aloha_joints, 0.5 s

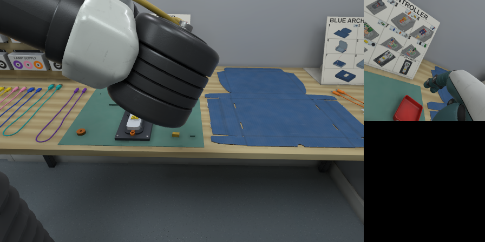R joints -15 61 124 14 -70 70, 424 -446 225, 18 -8 -98, 83 -53 19, 96, tips 15 -12 123, 23 106 124, 6 106 125, -10 40 66, -21 39 60. Torso joints 413. Base. Camera -224 -463 458, 79 -12 -60, -14 -99 1
[-0.268, 1.066, 2.163, 0.240, -1.215, 1.219, 1.00, 0.015, -0.012, 0.123, 0.023, 0.106, 0.124, 0.006, 0.106, 0.125, -0.010, 0.040, 0.066, -0.021, 0.039, 0.060, 0.413, 0.000, 0.000, 0.000]

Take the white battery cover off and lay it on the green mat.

[-0.117, 0.718, 2.043, 0.100, -1.400, 1.109, 1.00, 0.015, -0.012, 0.123, 0.023, 0.106, 0.124, 0.006, 0.106, 0.125, -0.010, 0.041, 0.066, -0.021, 0.039, 0.060, 0.413, 0.000, 0.000, 0.000]
